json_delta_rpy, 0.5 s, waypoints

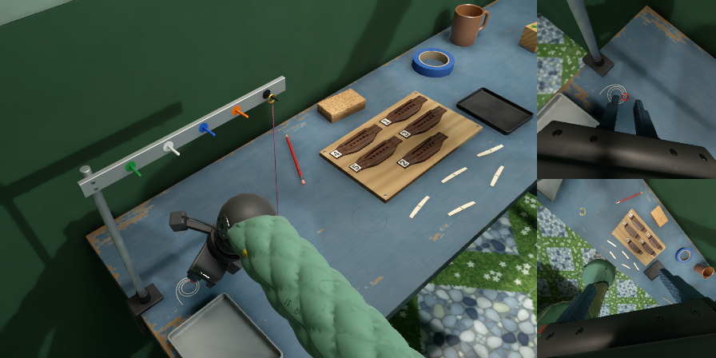R 458 -583 549, 0 0 -100, 0 -100 0, 110. L 941 -359 51, 47 -25 -85, -48 -88 0, 26. Camera 834 123 761, -4 -69 -72, -99 10 -5

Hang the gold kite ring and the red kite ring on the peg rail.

{"right": {"position": {"x": -0.4, "y": 0.3, "z": 0.3}, "rotation": {"roll": -0.1, "pitch": -0.1, "yaw": 0.0}}, "left": {"position": {"x": 18.1, "y": -9.1, "z": -35.7}, "rotation": {"roll": -0.1, "pitch": -0.1, "yaw": 2.2}}}
